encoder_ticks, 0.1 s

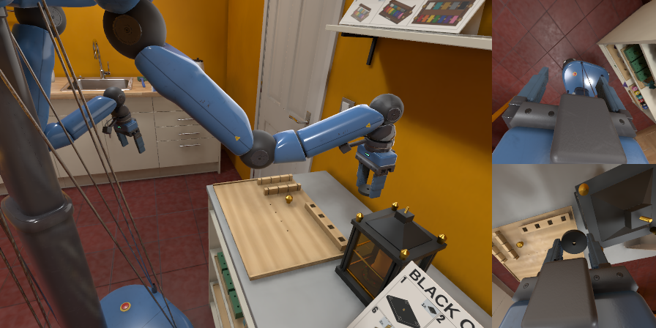R joints 50 40 78 0 -112 -10, 457 -658 272, 6 -7 -100, -64 -77 2, 48. L joints 6 -27 138 0 -99 0, 303 239 157, 21 2 -98, 10 -99 0, 94. Torso joints 831. Base. Camera -267 -736 671, 72 50 -48, 59 -80 6
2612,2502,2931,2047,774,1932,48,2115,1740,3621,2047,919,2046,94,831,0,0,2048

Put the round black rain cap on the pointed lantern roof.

2648,2579,2850,2048,761,1913,38,2115,1740,3621,2047,919,2046,94,831,0,0,2048
